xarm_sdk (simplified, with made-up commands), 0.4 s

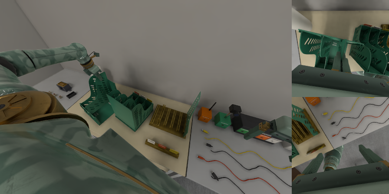R 407 -234 386, 0 0 -100, 0 -100 0, 110. L 346 628 320, 25 -1 -97, -3 -100 0, 2. Base. Head 36 48. Camera 87 47 739, 54 39 -74, 59 -81 0
right.set_servo_cartesian([406.6, -233.8, 386.3, 180.0, 0.1, 0.0])
right.set_gripper_position(850)
left.set_servo_cartesian([346.0, 627.9, 319.7, -179.9, -14.4, -1.8])
left.set_gripper_position(17)
base.move(0.0, 0.0, 0.0)
head.move(36.0, 48.0)

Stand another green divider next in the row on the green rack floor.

right.set_servo_cartesian([406.8, -233.9, 386.2, 180.0, 0.0, 0.0])
left.set_servo_cartesian([346.0, 627.7, 258.3, -179.9, -14.3, -1.8])
left.set_gripper_position(0)
base.move(0.0, 0.1, 0.0)
